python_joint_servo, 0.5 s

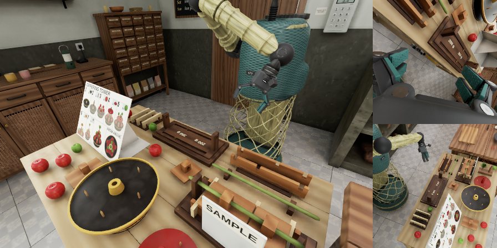R joints 125 -4 70 108 94 81 71, 583 224 191, 47 -24 -85, 46 -75 47, 112. Torso joints 521. Base. Camera 1211 587 540, -52 -66 -54, -76 64 -5
arm.servo_j([2.183, -0.074, 1.215, 1.886, 1.646, 1.422, 1.235])
arm.gripper.move(0.112)
torso.move(0.521)
base.move(0.000, 0.000, 0.000)

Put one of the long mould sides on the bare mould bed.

arm.servo_j([2.030, -0.072, 1.304, 1.710, 1.719, 1.323, 0.700])
